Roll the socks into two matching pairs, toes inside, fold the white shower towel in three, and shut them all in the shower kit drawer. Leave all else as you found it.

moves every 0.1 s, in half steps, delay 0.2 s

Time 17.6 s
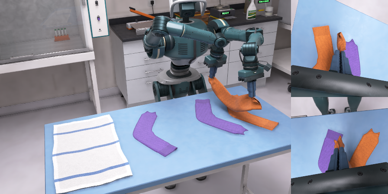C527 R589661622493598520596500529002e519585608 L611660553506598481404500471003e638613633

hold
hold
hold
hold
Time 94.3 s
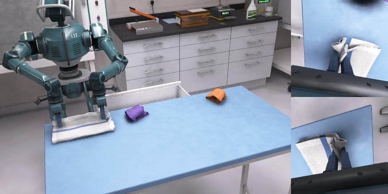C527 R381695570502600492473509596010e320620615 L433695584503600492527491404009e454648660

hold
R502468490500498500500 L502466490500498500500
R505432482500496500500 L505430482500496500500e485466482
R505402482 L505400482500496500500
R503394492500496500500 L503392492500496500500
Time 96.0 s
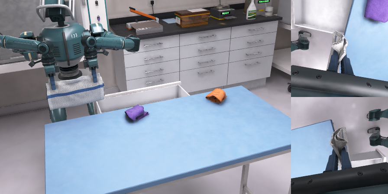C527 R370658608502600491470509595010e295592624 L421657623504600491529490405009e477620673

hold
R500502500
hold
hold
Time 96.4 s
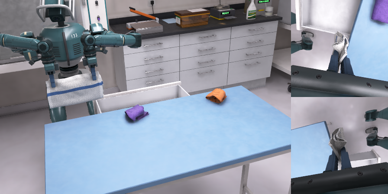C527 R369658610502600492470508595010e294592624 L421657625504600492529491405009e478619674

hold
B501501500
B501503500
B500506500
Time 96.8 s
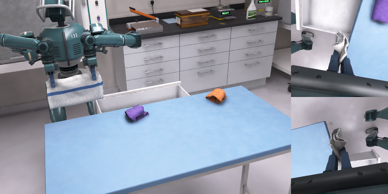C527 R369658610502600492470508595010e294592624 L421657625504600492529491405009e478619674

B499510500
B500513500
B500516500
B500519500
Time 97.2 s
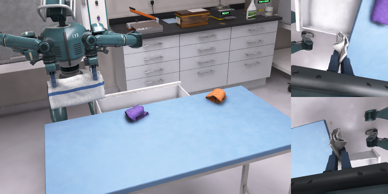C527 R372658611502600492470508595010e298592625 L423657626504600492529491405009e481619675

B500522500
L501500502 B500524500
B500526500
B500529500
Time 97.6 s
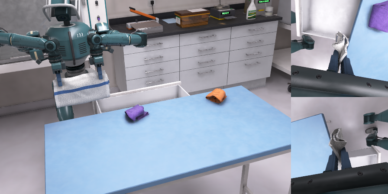C527 R381658613502600492470508595010e307592628 L433657629504600492529491405009e490619677

B500531500
B500533500
B500535500
B500537500
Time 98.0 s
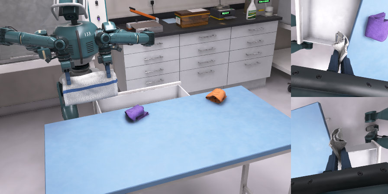C527 R392658617502600492470508595010e319592631 L444658632504600492529491405009e502619681

B500538499
B500538499
B500539500
B500540500
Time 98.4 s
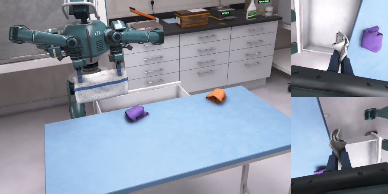C527 R409658622502600492471508595010e334592636 L460658637504600492529491405009e518619686

B500541500
B500540500
B500540500
B500539500
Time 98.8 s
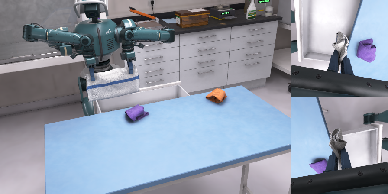C527 R423658626502600492471508595010e351592641 L475658642504600492529491405009e534619691

B500539500
B500537500
B500536500
B500535500
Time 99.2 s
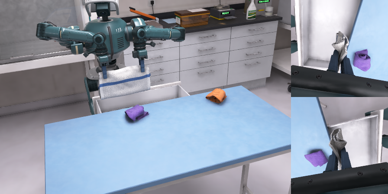C527 R441658632502600492471508595010e366592646 L493658647504600492529491405009e550619696

B500534500
B500531500
B500529500
B500527500
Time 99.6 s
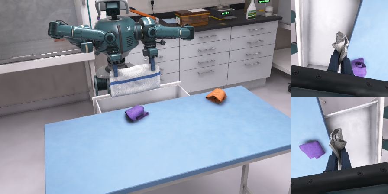C527 R455658636502600492471508595010e380592650 L507658652503600492529491405009e564619700

B500525500
B500521500
B500518499
B500516499
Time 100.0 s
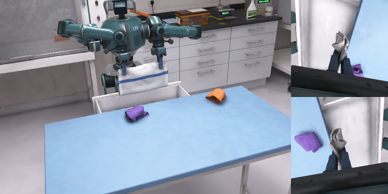C527 R464658639502600492471508595010e390592654 L516658655503600492529491405009e574619703

B500513500
B500510501
B500506500
B500503500
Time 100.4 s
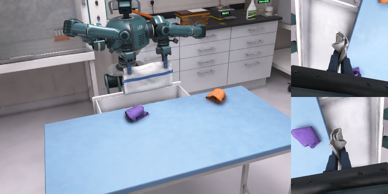C527 R471658641502600492471508595010e396592655 L522658656503600492529491405009e579619705

hold
hold
R500506500 L500506500
R496536500 L496536500
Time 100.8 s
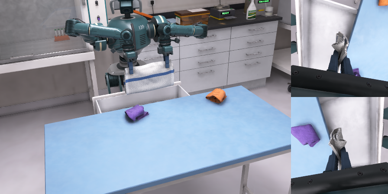C527 R471658641502600492471508595010e396592655 L523658657504600492529491405009e580619705

R489572500497500499500 L491572500497500499500
R485604500495500498500 L487604501496500500500
R482622499495500498500e499546483 L486620502496500500500
R483630501495498498500 L485630500496500500500
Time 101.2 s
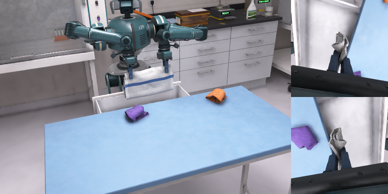C527 R469672641503599490471510595010e395598653 L521671657504599490529490405009e580626705

R483626501495498498500 L483628501496500500500
R484620507495500498500 L484620509493500499500
R485612516492500497500 L486612517491500500500
R487598525490500498500 L489598525490500498500
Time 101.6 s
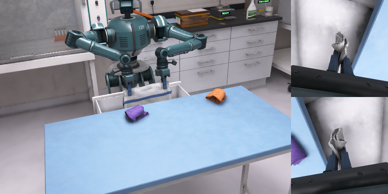C527 R465702642504599487471514595010e397610649 L517701658504599487529486405009e579639705

R488586532490498498500e503564492 L490586531490500498500
R490576535490500498500e498568495 L489574538490500498500
R488566541492500497500e501558497 L489566543492500497500e500522509
R489556543492500497500e498552501 L489556543492498497500e497530512
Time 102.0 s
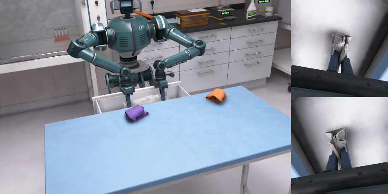C527 R463720649506598481471520594009e398623648 L515719665506598481528480406009e578649708

R487548543492500497500e492560506 L489548543493500499500
R486544542493500499500e488560508 L489544544495500498500
R489538538495500498510 L490538540495500498510
R491526528497500499505 L492526530497500497505
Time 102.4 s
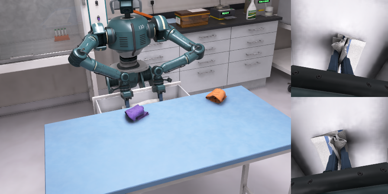C527 R460729658507597477472524593009e397635648 L512728673507597477528476407009e577656711

R493512519498500501514 L494512520499500498510
R496504515 L495504513500500500500
R497502512 L497502512
R499502507 L499502507
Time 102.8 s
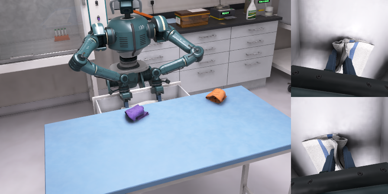C527 R459732663507597475472526592027e397640649 L511732678508597475528474408027e577659712

hold
hold
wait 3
R496486515507500501500 L495486518510500502503
R492470526517500503504 L490466531518500505505
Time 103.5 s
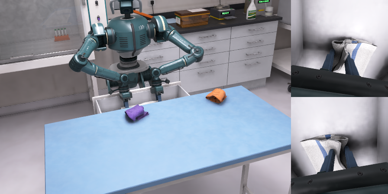C527 R458733663507597475472526592027e397640649 L511732679508597475528474408027e577659713

R494450520520500506500 L494436520525500506500
R497434508523500507505 L502412504527500507506
R501418493520498506500e486428498 L517396488523498507500
R505410482518498505508 L532392479516494506510
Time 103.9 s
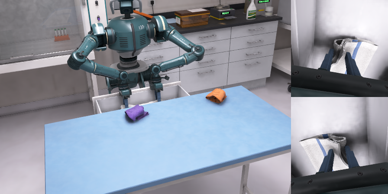C527 R457723667503599488471512595035e394633649 L510720683503600491529491405038e579653711

R507404473511498504500 L553394472508492503500
R509404463506496504510 L568398467500490500511
R512402455503494501500 L578400463495488498500
R513404446497494499512 L583404460495488498512
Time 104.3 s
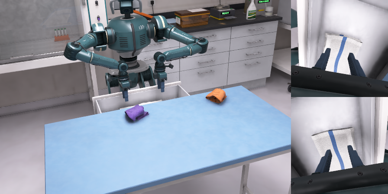C527 R459703662501600497469503595052e391618650 L520697677501600498534498406056e586640715

R515410436495494498500 L591418454497488497500e528450538
R519420426495492498513 L599434446497486497512
R522438413496490500500 L604456440497484497500
R524456403496490500513e524484496 L611474434497484497510
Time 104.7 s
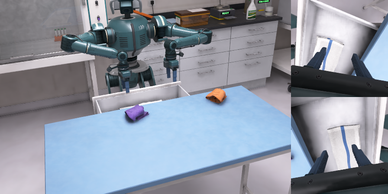C527 R462685650502600495465506593068e388609652 L536681669502600495541494409073e592630723

R525474396497490499500e533494491 L613490429497486497500
R527486395497490499512e541504488 L613500429497486499509
R528498393497490499500 L612506427499484498500
R528502393497490499510 L612506427498484496509
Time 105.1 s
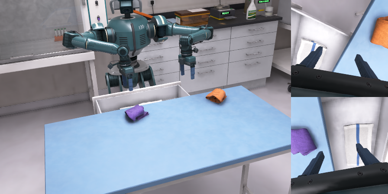C527 R468677627504600493457508590095e395608650 L563676654504600493552492415096e593628725

R527506395497490499500 L610508428497486497500
R526506403497492499506 L607506432497486497506
R522506418496492500500 L590506442498488496500
R517504435496494500500 L568504456498490496500
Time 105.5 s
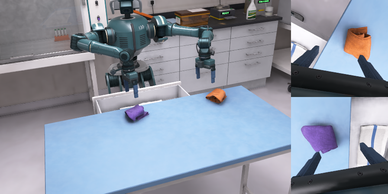C527 R474677605505600493451509587110e408613647 L586677639505600493561491422110e590628718

R508504464 L535504475
R503502488 L511502491
hold
hold
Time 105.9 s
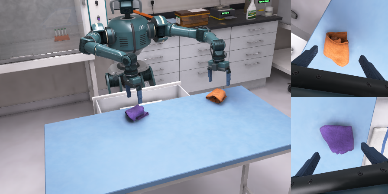C527 R477678596505599491449510585110e414615647 L596677633506600493565490424110e586628712

R505526502503490503500 L496526500503484503500
R508550503507480506500 L491552500504472505500
R508562503506482504500 L491562500504474505500
R505558502503488503500 L496558500503482503500
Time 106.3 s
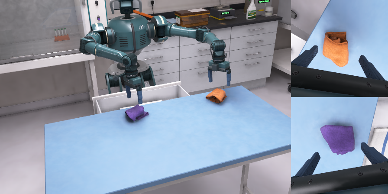C527 R478683597504600494443507581110e417618646 L594683633505600495572493431110e585630711

R501552502503494501500 L498550501
R500546500 L499546498
R500544500 L500544500
R500540500500500500487 L498540501500500500487
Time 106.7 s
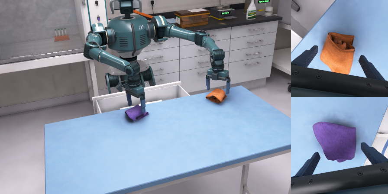C527 R478694597503600496438505578110e420625646 L594694633504600497578495437110e584635710

R500524500 L500524500
hold
hold
hold
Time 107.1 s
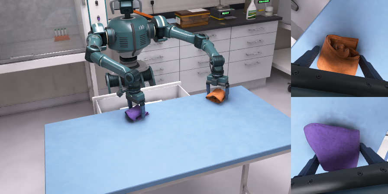C527 R478700597503600496438505578097e421628646 L594699633504600497578495437097e583637709

hold
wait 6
R500500500500500500486 L500500500500500500486
hold
hold
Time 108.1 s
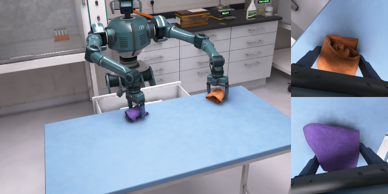C527 R478700597503600496438505578093e420628646 L594699633504600497578495437097e583637709

hold
hold
hold
R500500500500500500490 L500500500500500500490
R500500500500500500490 L500500500500500500490
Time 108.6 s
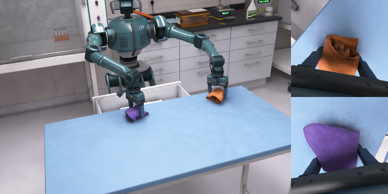C527 R478700597503600496438505578083e420628646 L594699633504600497578495437083e583637709

R500500500500500500490 L500500500500500500494
hold
hold
hold
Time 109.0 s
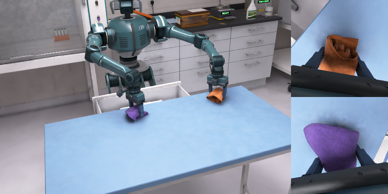C527 R478700597504600496438505578073e420628646 L594699633504600497578495437068e583637709

hold
hold
R500500500500500500490 L500500500500500500490
L500500500500500500490
R500500500500500500497 L500500500500500500491
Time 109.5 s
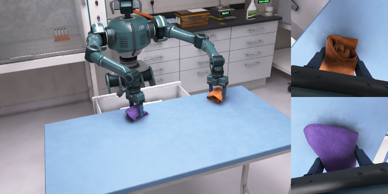C527 R478700597504600496438505578064e420628646 L594699633504600497578495437068e583637709

hold
hold
hold
R500500500500500500490 L500500500500500500490
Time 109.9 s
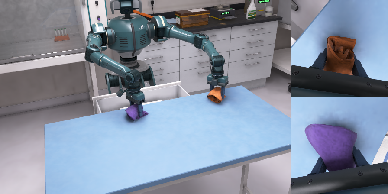C527 R478700597504600496438505578056e420628646 L594699633504600497578495437054e583637709

R500500500500500500490
R500500500500500500494 L500500500500500500497
hold
hold
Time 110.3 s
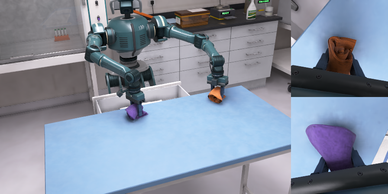C527 R478700597504600496438505578042e420627646 L594699633504600497578495437043e583637709

hold
R499500498500500500490 L500500500500500500490
R499500498500500500490 L500500500500500500490
R500502500500500500496 L500500500500500500495
hold
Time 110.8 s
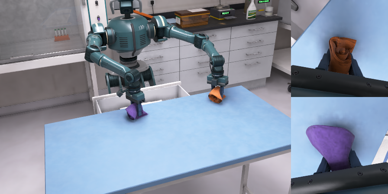C527 R478699597504600496438506578032e420627646 L594699633504600497578495437033e583637709

hold
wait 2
R500498500 L500500500
R498492501 L500494500
R497470503 L496468502
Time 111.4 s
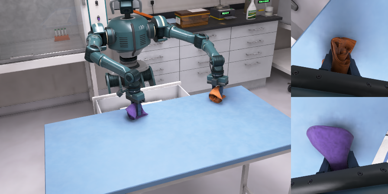C527 R478699597504600496438506578030e420627646 L594699633504600497578495437030e583637709

R496446506 L494440505
R492428510e478450501 L487420510
R484426518500504500500e468450501 L478418514501504502500
R468438532500510500500e445454505 L451434529501514502500
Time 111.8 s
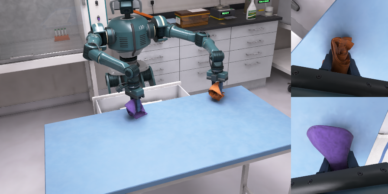C527 R477690598504600496438506578030e417621646 L592688634505600497578494437030e585632711

R453454547500514500500e425464508 L426456545500524500500
R438472561500518500500e410470514 L406482558500532500500
R431484571500520500500 L398494561500536500500
R423498577503522501500 L393504564501536502500e516500530
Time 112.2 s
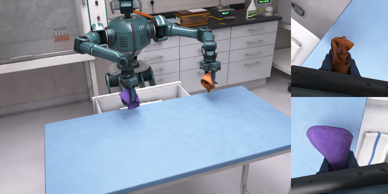C527 R466679609503600495447506585030e402613648 L576678644504600496564494424030e590629719

R421502578503524501500 L393504564501536502500e511498519
R425504576500524500500 L395506563501536502500e504502509
R427506572500522500500 L398506561503536501500e500506500
R438500561500518500500 L411502551501530502500
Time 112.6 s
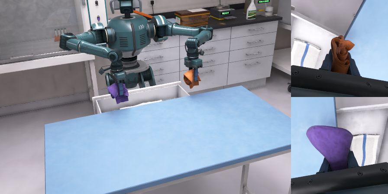C527 R451679624502600495460506592030e382611654 L556678656503600495545494411029e593630724

R450506549503514501500 L432504539501522502500
R471502528503510501500 L462502522501514502500
hold
hold
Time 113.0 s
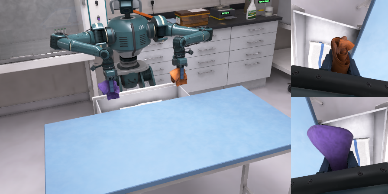C527 R441679634502600495471505595030e370611661 L542679664502600495529494405029e592630723

hold
hold
hold
hold
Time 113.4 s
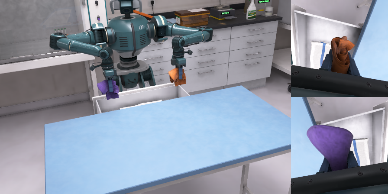C527 R441679634501600495471505596030e370611661 L542679665501600495529495404029e592630723

hold
hold
hold
hold
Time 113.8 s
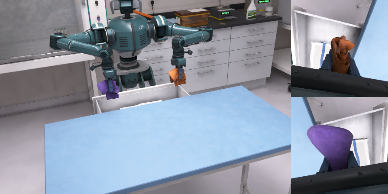C527 R441679634501600495471505596030e370611661 L542679665501600495529495404029e592630723

hold
hold
hold
hold
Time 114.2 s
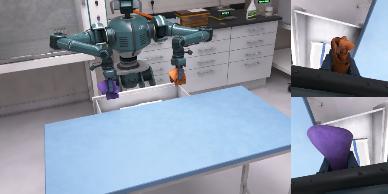C527 R441679634501600495471505596030e370611661 L542679664501600495529495404029e592630723

hold
hold
hold
hold
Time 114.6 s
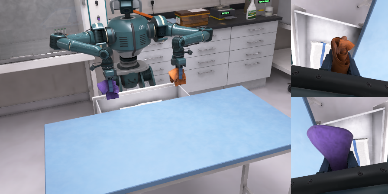C527 R441679634501600495471505596030e370611661 L542679664501600495529495404029e592630723

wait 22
R500506500 L500504500
R503534503 L499532503
R507566506 L500566504
R510590508 L501592506
R511602510e524532480 L501602506
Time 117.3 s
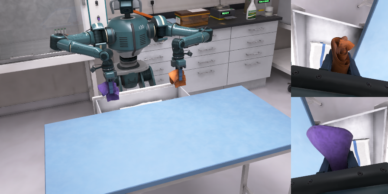C527 R441686635501600495471505596030e371614659 L542686665501600495529495404029e592633723

R511608510 L499608507
R512608512 L500608509
R508602518 L498602514e493534503
R503590525 L495590522
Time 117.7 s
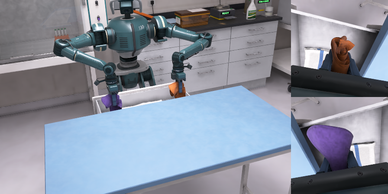C527 R444709637501600495471505596030e377622655 L542708666501600495529495404029e591642724

R495574533 L491574533
R490560542 L489558543500500500500
R489546544 L488546545
R489542543 L489542543
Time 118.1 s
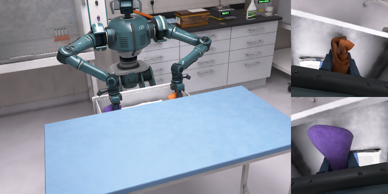C527 R443726645501600495471505596030e379630654 L540726674501600495529495404029e591648727

R492540530500498500500 L492540530
R495534518500498500514 L495534518500500500515
R497520508 L498520505
R499506503500500500523 L499506503500500500524
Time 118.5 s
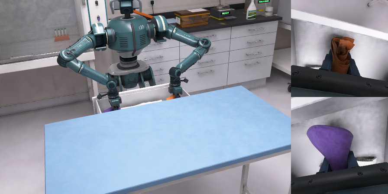C527 R441734650502600495470505595035e379636655 L538733679501600495529495405034e590652729

L500498500
R499496498500500500520 L500496500500500500521
hold
R500496500500500500520 L500496500500500500520
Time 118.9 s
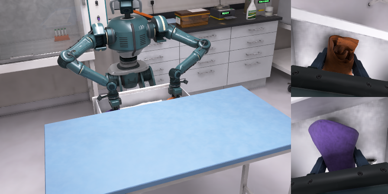C527 R441734651502600495470505595072e379636655 L538734680501600495529495405071e590652729

hold
R500498500500500500520 L502498499500500500520
R500498500 L502498499
R500498500 L500498500
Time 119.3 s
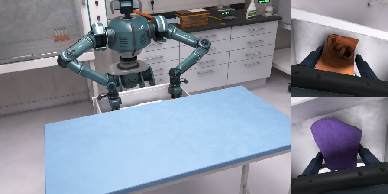C527 R441734651502600495470505595100e379636655 L538733680501600495529495405100e590652730

hold
hold
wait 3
R500468500e494478501 L500480500
R500434500e485462505 L500460500
